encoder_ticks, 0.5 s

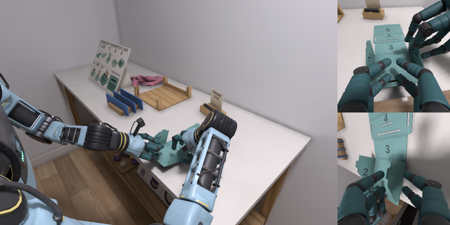R joints 37 18 -27 84 64 -92 122, 525 -63 62, 0 60 -80, 0 -80 -60, 34, tips 19 -25 131, 19 25 131, -19 25 131, -19 -25 131. L joints 23 21 -64 121 -18 -82 151, 465 9 62, 81 -11 -57, -13 -99 0, 9, tips 19 12 131, 19 -12 131, -19 -13 131, -19 13 131. Torso joints 666. Base. Camera 166 -427 528, 54 66 -52, 77 -64 -2
2470,2248,1738,3005,2774,1002,3432,34,19,-25,131,19,25,131,-19,25,131,-19,-25,131,2306,2292,1318,3420,1848,1115,3761,9,19,12,131,19,-12,131,-19,-13,131,-19,13,131,666,0,0,2048

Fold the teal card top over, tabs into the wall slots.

2454,2247,1737,2978,2773,1026,3401,34,19,-26,131,19,25,131,-19,25,131,-19,-25,131,2275,2300,1304,3361,1813,1188,3795,9,19,13,131,19,-13,132,-19,-13,131,-19,13,131,666,0,0,2048
